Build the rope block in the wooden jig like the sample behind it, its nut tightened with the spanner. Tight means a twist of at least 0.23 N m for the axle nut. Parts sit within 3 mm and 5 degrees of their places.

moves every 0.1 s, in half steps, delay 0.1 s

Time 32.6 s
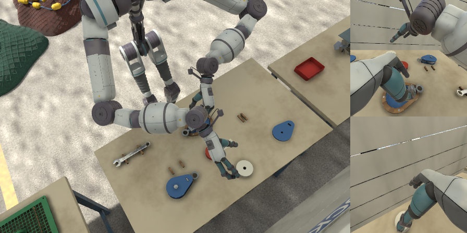C561 R545767338570570487487495401119t521486652i530630654m506630654e400756398 L504782405447578466446499584028t522475653i522409655m509445592e588739537

R513510516509500501500e514498500
R508504510504500501500e508498498
hold
hold
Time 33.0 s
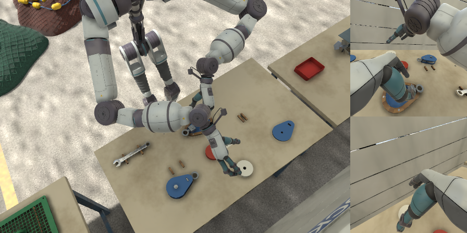C561 R548769342570571490486500401119t521486652i530630654m506630654e403756399 L504782406447578466446499584028t522475653i522409655m509445592e588740538

hold
R500500500
hold
Ri499500500m500492500
Ri496500500m500460493
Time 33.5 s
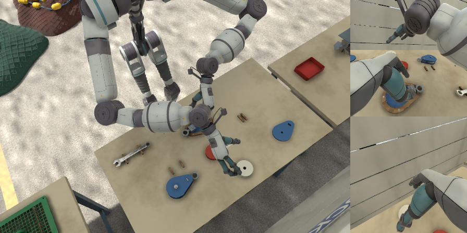C561 R548769342570571490486500401119t521486652i530630654m506630654e403756398 L504782405447578466446499584028t522475653i522409655m509445592e588740538

Ri493500499m501433467
Ri493500499m502438446
Rm502466452
Rm501490474
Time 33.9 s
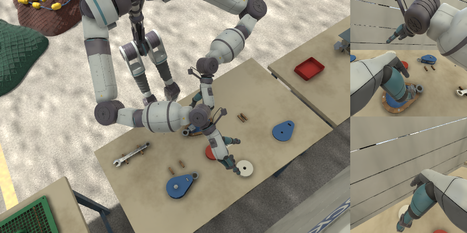C561 R548769342570571490486500401088t521486652i523629653m507559612e403756398 L504782405447578466446499584028t522475653i522409655m509445592e588740538

Rm501497491
Rm500499494
hold
R500504500t500502501i500496502m500500497 L503498502
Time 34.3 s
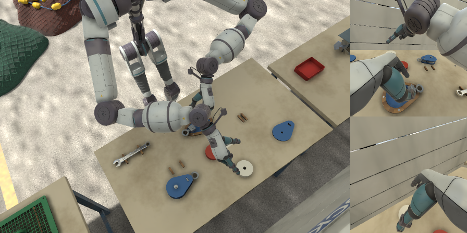C561 R548769342570571490486500401085t521486652i522629653m508554595e403756398 L504782405447578466446499584028t522475653i522409655m509445592e588740538

R500518500t500501500i500495502 L517496507498496496500
R500536500t500504501i500492502m500500499 L534492514497494491500
R502556501t500503501i499500500 L553486522496490485500
R500566500t500505502i500499501e496522517 L573480528492486480500e514478551
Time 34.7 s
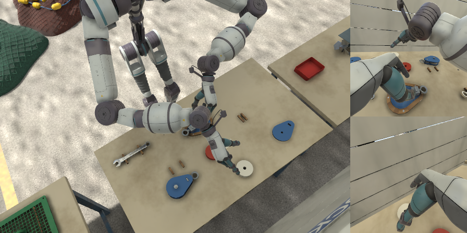C561 R548775342570571491486500401080t522488652i522622655m508554593e403758400 L510780407452580463443503582028t522475653i522409655m509445592e589739540

R500570500t500501500i500502499e496520517 L590478535490482476500e516472562
R498564499e499520516 L599474539489480473500e514470568
R499550502i500502500e501516513 L603476541489480473500e510472570
R499532502e500510507 L606476540489480473500e508474571
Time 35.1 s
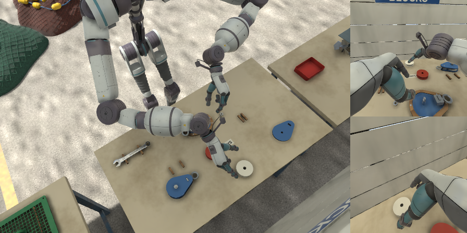C561 R548789342570571491486500401078t522491653i522624654m508554593e402762403 L530775414472583452435520573028t522475653i522409655m509445592e592733553

L606474540490480472500e505472567
R500504500 L606476540490478472500e504472561
L604476539489480473500e501474559
L596480536489480473500e501478552
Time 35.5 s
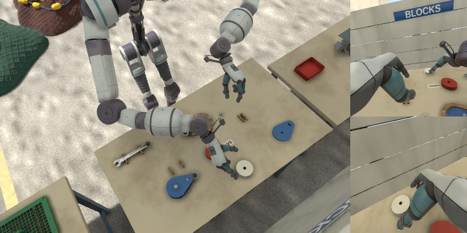C561 R548791342570571490486500401079t522490653i522625654m508554593e402763404 L554769423497582443431539560028t522475653i522409655m509445592e594727568

R500500500 L581484531491482477500
L565486525494486481500
L546490517495490487500
L529494510497494491500
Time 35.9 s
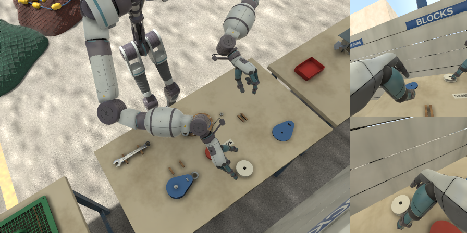C561 R548792342570571490486500401079t522490653i522625654m508554593e402764404 L572766429516578439432554550028t522475653i522409655m509445592e594723577

L514498505
hold
hold
R503502499
R512514496
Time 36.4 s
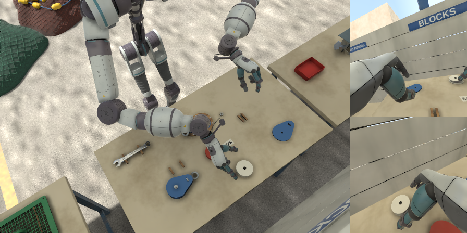C561 R548792342570571490486500401079t522490653i522625654m508554593e402764404 L575765430520576439433556548028t522475653i522409655m509445592e594722579

R522528493
R528538490500502500500
R530538489
R529532493
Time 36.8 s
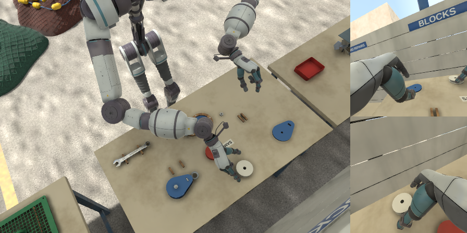C561 R553798340570571490486500401079t522490653i522625654m508554593e407765406 L575765430520577439432556548028t522475653i522409655m509445592e594722579

R525528495e530498506
R524524497
R519520496
R512514501
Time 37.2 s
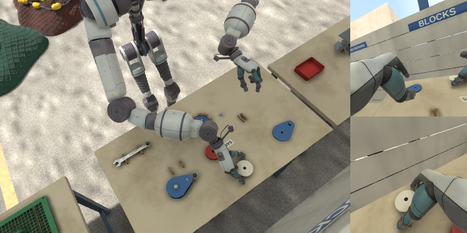C561 R558804339570571490486500401079t522490653i522625654m508554593e414765408 L575765430520576439433556548028t522475653i522409655m509445592e593722579

Rm500500501
hold
hold
hold
Rm501500501
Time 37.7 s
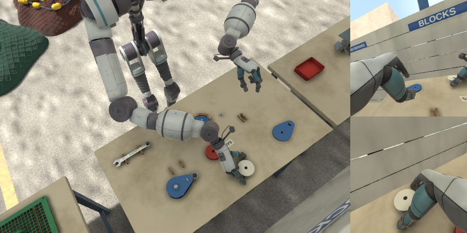C561 R559805339570571490485500401079t522490653i522625654m508554593e416765408 L575765430520577439432556548028t522475653i522409655m509445592e593722579

Lt500504501i500494501m499500505
Lt499516503i500482502m499498524
Lt500524502i504472501m497473551
Rm499500500 Lt500532498i505470498m496434554
Lt500524496i507481497m498436535
